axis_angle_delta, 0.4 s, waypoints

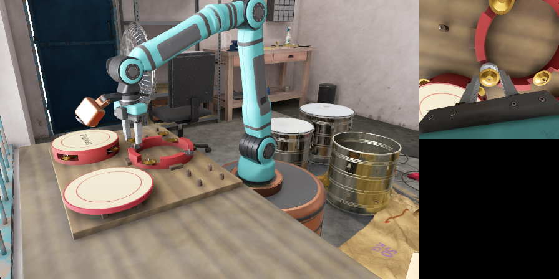R 675 103 71, 0 0 -100, -38 92 0, 44. Camera 931 1053 424, -47 -81 -35, -87 50 0

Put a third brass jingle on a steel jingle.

position: -0.2 -0.1 -1.3; gripper: 4.0
